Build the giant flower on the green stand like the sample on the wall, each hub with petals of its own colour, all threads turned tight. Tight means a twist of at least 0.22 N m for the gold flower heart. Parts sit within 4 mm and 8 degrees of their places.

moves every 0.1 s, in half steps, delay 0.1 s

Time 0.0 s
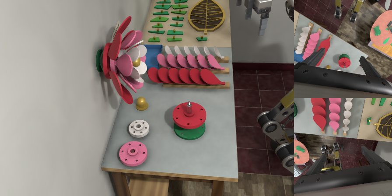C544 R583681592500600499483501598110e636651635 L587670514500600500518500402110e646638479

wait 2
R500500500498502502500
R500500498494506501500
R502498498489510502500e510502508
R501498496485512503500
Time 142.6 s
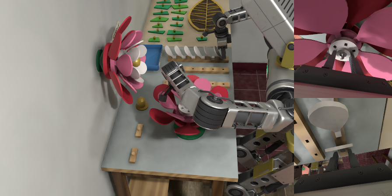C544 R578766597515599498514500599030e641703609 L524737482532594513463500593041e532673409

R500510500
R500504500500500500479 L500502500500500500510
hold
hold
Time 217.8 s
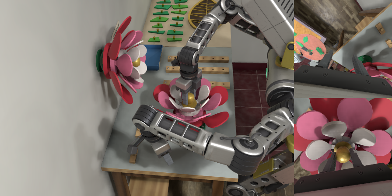C544 R523730481500600500579500561041e564664540 L497723410522597509463500593060e550680376

R500496500500618500500e516472481
R498496498500610500500
R498496498500570500500
R498496500500526500500
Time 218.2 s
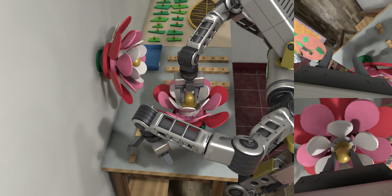C544 R523731481500600500599500485041e567660536 L497723410522597509463500593060e550680376

hold
hold
R500496500500452500510e496506507
R500496500500404500500
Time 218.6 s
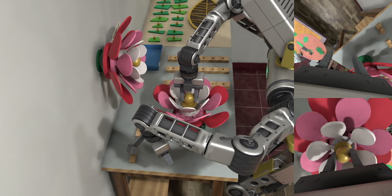C544 R523731481500600500599500483041e566660537 L497723410522597509463500593060e550680376

R500498500500382500500
R500502500500380500500e484526517
R500502500500382500500
R500500500500382500500e487524512
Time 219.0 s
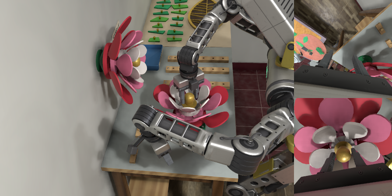C544 R523730481500600500577500563051e563666541 L497723410522597509463500593060e550680376

R500502500500382500500
R500500500500382500500
R502500500500382500500e490522508
R500500500500382500500
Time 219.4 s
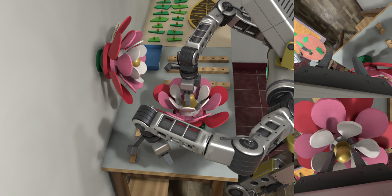C544 R523730481500600500501500600051e560671543 L497723410522597509463500593060e550680376

R500502500500382500500e491518504
R500502500500382500500
R502500500500382500500
R502500500500382500500e493520505
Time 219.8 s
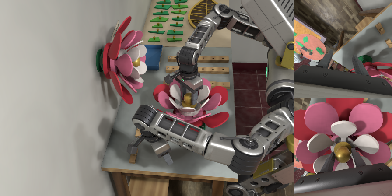C544 R523730481500600500424500565051e558676544 L497723410522597509463500593060e550680376

R500500500500382500500
R500500500500382502500e495516503
R500500500500382500500
R500500500500382500500e496514501
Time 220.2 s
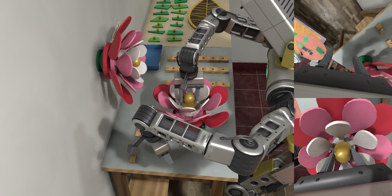C544 R523730481500600500401500484051e557680545 L497723409523597509463500593060e550680376

R500500500500382500500
R500502500500382500500
R500502500500382500500e498512502
R500500500500382500500
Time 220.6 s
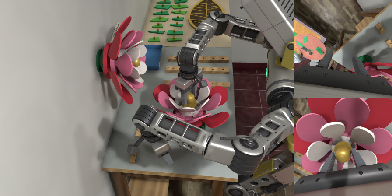C544 R523730481500600500449500414051e556683545 L497723410522597509463500593060e550680376

R500498500500382502500
R500500500498382500500e497514503
R500502500500382500500
R500500500500390500500
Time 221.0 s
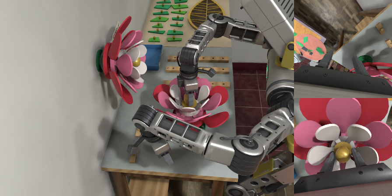C544 R523730481500600500532500405051e555686545 L497723410522597509463500593060e550680376

R500500498500430500500e498504498
hold
R500500500
hold
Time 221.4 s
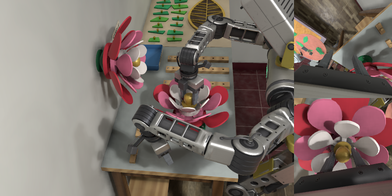C544 R523730480500600500568500427051e555687545 L497723410522597509463500593060e550680376

R500500500500508500485
R500500500500548500500
R500500500500592500500e502492500
R500500500500614500500
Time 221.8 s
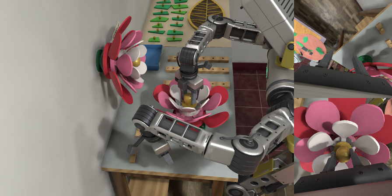C544 R523730481500600500549500413041e555686545 L497723410522597509463500593060e550680376

R500500500500618500500e504484501
R500500500500618500500
R500500500500618500500
R500500500500618500500e504484499
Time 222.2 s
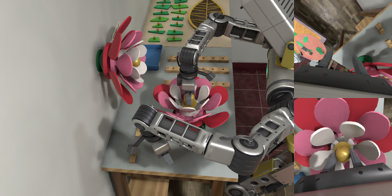C544 R523730481500600500465500406041e556683545 L497723410522597509463500593060e550680376

R500500500500618500500
R500500500500618500500
R500500500500618500500e506482499
R500498500500618500500
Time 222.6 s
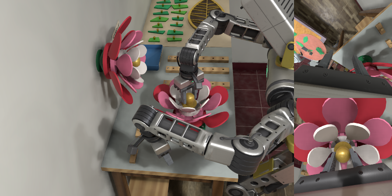C544 R523730481500600500406500466041e557680545 L497723410523597509463500593060e550680376

R500498500500618500500e507478495
R500498500500618500500
R500498500500618500500
R500498500500618498500e508478493
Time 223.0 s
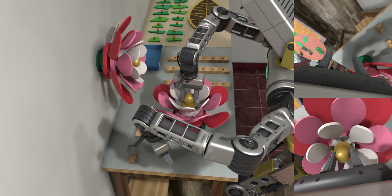C544 R523730481500600500413500550041e558676544 L497723410522597509463500593060e550680376

R500498500500618500500
R500498500500618500500
R500498500500618500500e510476492
R500498500500618500500
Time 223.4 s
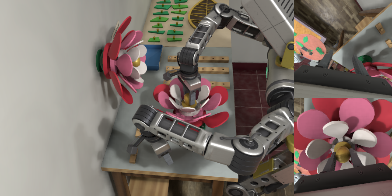C544 R523730481500600500482500598041e560671543 L497723410522597509463500593060e550680376

R500498500500618500500e512474490
R500498498500618500500
R500498498500618500500e515474487
R500496498500618500500
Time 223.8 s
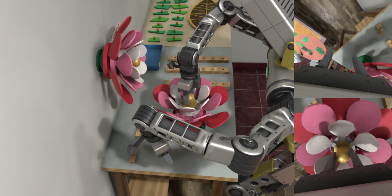C544 R523731481500600500564500577041e563666541 L497723410523597509463500593060e550680376

R500496498500618500500e516472485
R500496498500618500500
R500496498500610500500e516474481
R500496498500568500500
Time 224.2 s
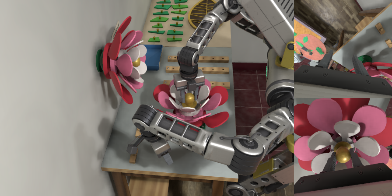C544 R523731481500600500600500501041e566661537 L497723410522597509463500593060e550680376

R500496498500526500500
hold
hold
R500496498500450500510
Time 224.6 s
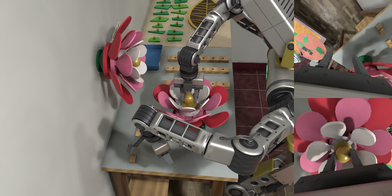C544 R523731481500600500598500480041e567660537 L497723410523597509463500593060e550680376

R500496498500402500500e486520515
R500498500500380500500
R500502502500380500500e486526517
R500502502500382500500
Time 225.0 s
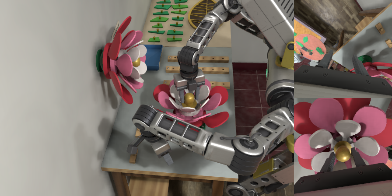C544 R523730480500600500589500546051e563665540 L497723410522597509463500593060e550680376

R500500500500382500500
R500502500500382500500e488524510
R500502500500382500500
R500500500500382500500
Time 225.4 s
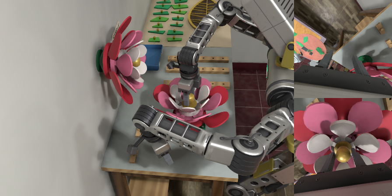C544 R523730481500600500522500598051e561670543 L497723410522597509463500593060e550680376

R500500500500382500500e490520506
R500500502500382500500
R502500500500382500500
R500502500500382500500e495518505
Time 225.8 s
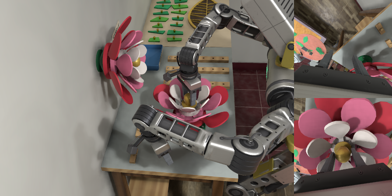C544 R523730481500600500439500580051e558676544 L497723410522597509463500593060e550680376

R500502500500382500500
R500500500500382500500
R500500500500382502500e493516503
R500500500500382502500
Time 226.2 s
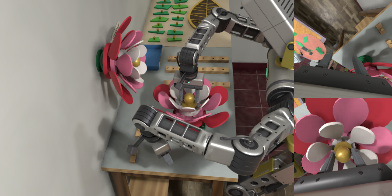C544 R523730481500600500400500505051e557679545 L497723410522597509463500593060e550680376

R500500500500382500500
R500502500500382500500e496514499
R500500500500382500500
R500500500500382500500
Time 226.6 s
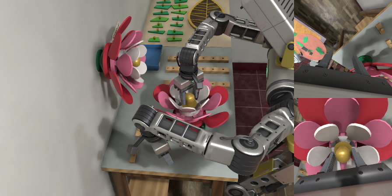C544 R523730481500600500432500427051e556683545 L497724410523597509463500593060e550680376

R500500500500382500500e496512499
R500500500500382500500
R500500500500382500500
R500502500500382500500e498512502
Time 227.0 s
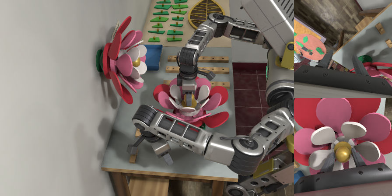C544 R523730481500600500512500401051e555686545 L497723410522597509463500593060e550680376

R500500500500390500500
R500500500500430500500
R500500500498474500500
hold
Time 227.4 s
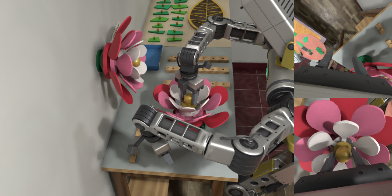C544 R523730481500600500569500427051e555687545 L497723410522597509463500593060e550680376

R500500500500500500500
hold
R500500500500508500485
R500500500500550500500e502490500
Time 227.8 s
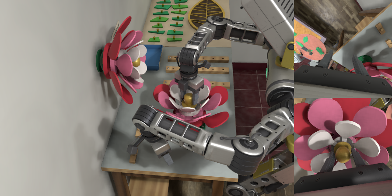C544 R523730481500600500569500428049e555688545 L497723410522597509463500593060e550680376

R500500500500592500500
R500500500500614500500
R500500500500618500500e504486501
R500500500500618500500
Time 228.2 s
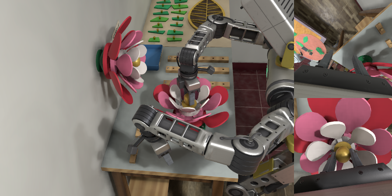C544 R523730481500600500509500400041e556685545 L497723410522597509463500593060e550680376

R500498500500618500500
R500498500500618500500e503484497
R500498500500618500500
R500498500500618500500e505480497
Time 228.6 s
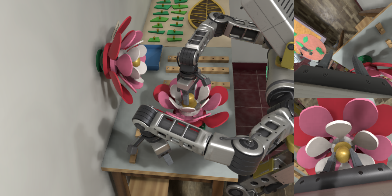C544 R523731481500600500430499429041e556682545 L497723410522597509463500593060e550680376

R500498500500618498500
R500498500500618498500
R500498500500620500500e507480497
R500498500500620500500
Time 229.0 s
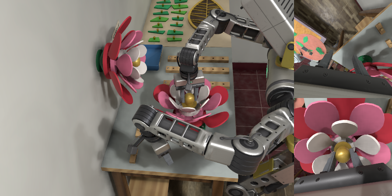C544 R523731481500600500400500508041e558679545 L497723410522597509463500593060e550680376

R500498500500618498500e508478493
R500498500500618498500
R500498500500618500500
R500498500500618500500e510476494
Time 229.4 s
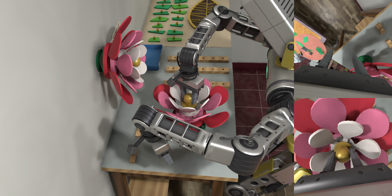C544 R523731481500600500442500582041e559675544 L497723410523597509463500593060e550680376

R500498500500618500500
R500498500500618500500
R500498500500618500500e510474490
R500496500500618500500
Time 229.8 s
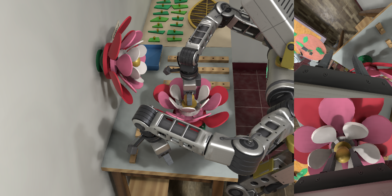C544 R523731481500600500525500597041e561669542 L497723410522597509463500593060e550680376

R500496498500618500500e513472486
R500496498500618500500
R500496498500618500500e516472483
R500496498500618500500
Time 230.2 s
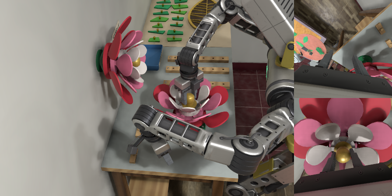C544 R523731481500600500590500543041e564664540 L497723410522597509463500593060e550680376

R500496498500610500500e516474481
R500496498500570500500
R500496498500526500500
hold
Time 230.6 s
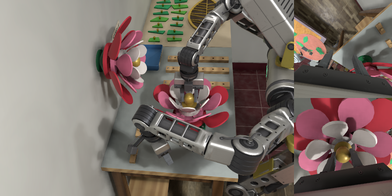C544 R523731481500600500598500481041e566661537 L497723410523597509463500593060e550680376

hold
R500496498500454500510
R500496498500406500500e487520514
R500496500500386500500
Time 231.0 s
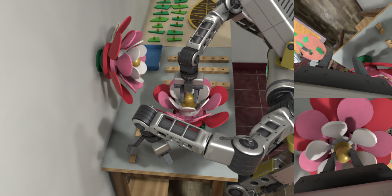C544 R523731480500600500600500502051e565663539 L497723410522597509463500593060e550680376

R500502502500386500500e486526515
R500502502500386500500
R500502500500386500500
R500500500500386500500e488522510
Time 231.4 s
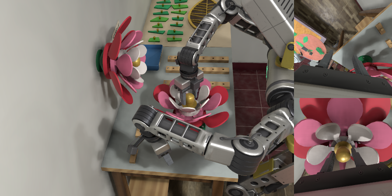C544 R523730481500600500564500576051e562669542 L497723409522597509463500593060e550680376

R500500500500386500500
R500500500502386500500
R500502502502386500500e491520504
R500502500500388500500
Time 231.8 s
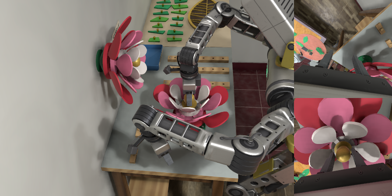C544 R523730480500600500486500599051e560673543 L497723410522597509463500593060e550680376

R502500500500388500500
R500500500500386500500e493518503
R500500500500386500500
R500500500500386500500
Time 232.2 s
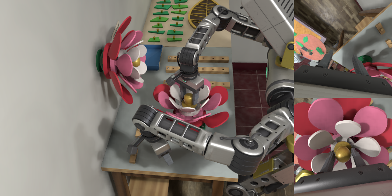C544 R523730481500600500417500556051e558677544 L497723410523597509463500593060e550680376

R500502500500386500500e495516503
R500502500500386500500
R500500500500386500500
R500500500500388500500e496512501
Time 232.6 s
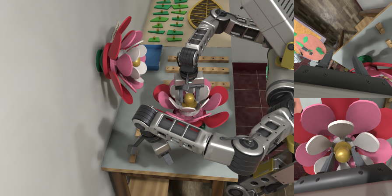C544 R523731481500600500403500475051e557682545 L497723410522597509463500593060e550680376

R500500500500388500500
R500500500500386500500
R500500500500394500500e498508500
R500500500500432500500
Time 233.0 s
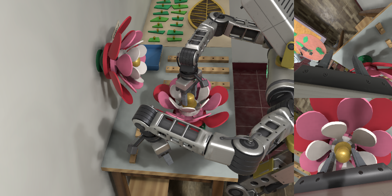C544 R523730481500600500453500412051e556684545 L497723410522597509463500593060e550680376

hold
hold
hold
R500500500500544500478
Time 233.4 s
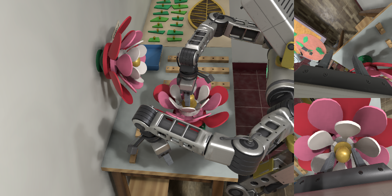C544 R523731481500600500471500404051e556684545 L497723410522597509463500593060e550680376

R500500500500588500500
R500500500500604500500e504486501
R500500500500606500500
R500500500500606500500
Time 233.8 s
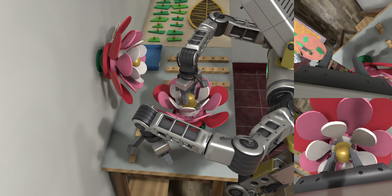C544 R523731481500600500422500437041e556682545 L497723410522597509463500593060e550680376

R500500500500606500500e506484499
R500500500500606500500
R500500500500608500500
R500498500500608500500e505482497
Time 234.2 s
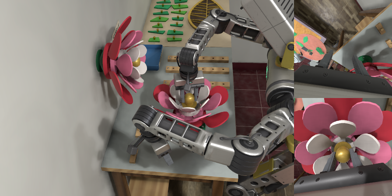C544 R523731481500600500401500511041e557679545 L497723410522597509463500593060e550680376

R500498500502606500500
R500498500502606500500
R500498500500606500500e507480495
R500498500500606500500
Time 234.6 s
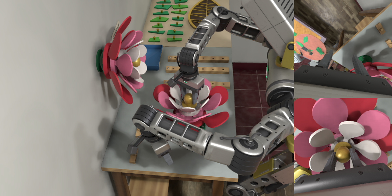C544 R523731481500600500437500578041e559675544 L497723410522597509463500593060e550680376

R500498500500606500500
R500498500500606500500e510476492
R500498500500606500500
R500498498500608500500
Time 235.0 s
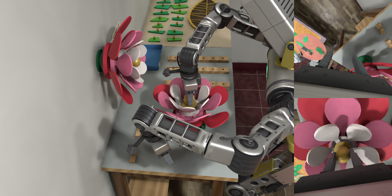C544 R523731481500600500511500599041e561671543 L497723410523597509463500593060e550680376

R500498498500606500500e510478490
R500498498500596500500
R500498498500586500500
R498498500500574500500e508482490
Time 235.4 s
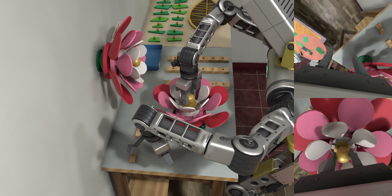C544 R523731481500600500574500567041e562667541 L497723410522597509463500593060e550680376

R498498500498560500500
R498498500498550500500
R498498500500538500500
R500498500500522500500
